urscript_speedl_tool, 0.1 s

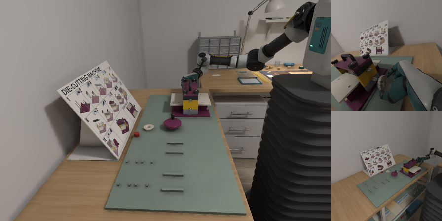R 118 402 1082, -1 56 -83, -99 -13 -8, 26, tips 14 18 124, 15 72 125, 7 45 62, -10 43 56, -22 42 51. Base. Camera 455, -2 44 90, 100 4 0

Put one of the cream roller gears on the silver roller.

speedl(in_tool([0.006, 0.005, 0.018, -0.19, 0.38, 0.43]), a=5)
rq_move(227)
set_thumb([0.000, 0.000, 0.000])
set_index([0.000, 0.000, 0.000])
set_middle([0.000, 0.000, 0.000])
set_ring([0.000, 0.000, 0.000])
set_little([0.000, 0.000, 0.000])
set_base([0.000, 0.000, 0.00])
